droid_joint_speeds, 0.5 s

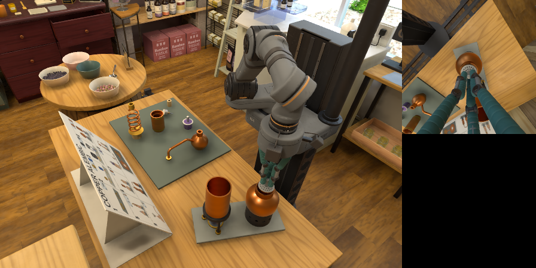R joints 27 -89 27 70 -30 100 30, 391 278 1032, 0 0 -100, -1 100 0, 9. Torso joints 706. Base. Camera 827 571 1641, -43 -61 -67, -83 56 1

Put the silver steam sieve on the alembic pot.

[0.05, -0.05, 0.03, 0.04, 0.05, -0.10, 0.04, 1.00, 0.000, 0.000, 0.000, 0.000]
